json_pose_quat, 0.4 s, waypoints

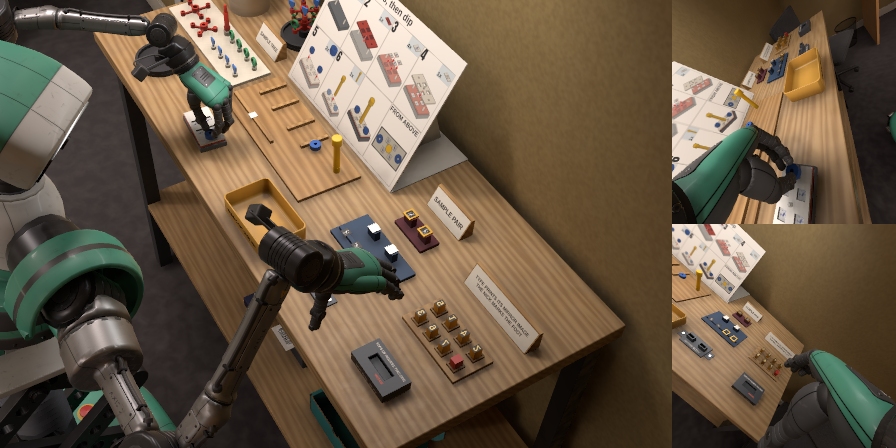R 362 -473 263, 0 0 -100, 100 0 0, 96, tips 15 -12 123, 21 106 124, 4 106 125, -13 107 122, -28 104 102. L 515 173 46, 0 1 -100, -40 92 1, 10, tips 17 -36 124, 24 -61 125, 7 -61 126, -10 -40 66, -21 -39 59. Base. Camera -128 -1064 1292, 41 52 -75, 79 -61 1
{"right": {"position": [0.362, -0.473, 0.263], "rotation": [0.001, 0.707, 0.707, 0.002], "gripper": 0.096, "thumb": [0.015, -0.012, 0.123], "index": [0.021, 0.106, 0.124], "middle": [0.004, 0.106, 0.125], "ring": [-0.013, 0.107, 0.122], "little": [-0.028, 0.104, 0.102]}, "left": {"position": [0.515, 0.173, 0.046], "rotation": [0.002, -0.204, 0.979, 0.007], "gripper": 0.010, "thumb": [0.017, -0.036, 0.124], "index": [0.024, -0.061, 0.125], "middle": [0.007, -0.061, 0.126], "ring": [-0.010, -0.040, 0.066], "little": [-0.021, -0.039, 0.059]}, "base": [0.000, 0.000, 0.000]}

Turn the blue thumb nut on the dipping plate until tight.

{"right": {"position": [0.365, -0.472, 0.262], "rotation": [0.000, 0.707, 0.707, 0.000]}, "left": {"position": [0.515, 0.172, 0.028], "rotation": [-0.005, 0.212, 0.977, 0.002], "gripper": 0.008, "thumb": [0.015, -0.037, 0.122], "index": [0.023, -0.058, 0.124], "middle": [0.006, -0.057, 0.124], "ring": [-0.010, -0.040, 0.065]}}
